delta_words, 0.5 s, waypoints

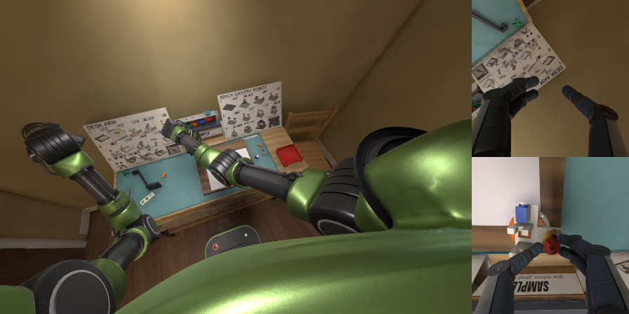R -223 774 483, -1 100 -1, -91 -1 -40, 22, tips 0 -20 144, 12 18 146, -12 19 147. L -615 469 352, -40 75 52, -83 -54 13, 36, tips 0 27 145, 12 -26 146, -12 -26 146. Base. Camera 891, 0 87 50, 100 0 0

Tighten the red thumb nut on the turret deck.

R up 1 near 1 tipaway 1 ccw 75 open 7t500497501i500505500m500503500 L right 0 open 1t500499500i500500500m500500500 B500500500
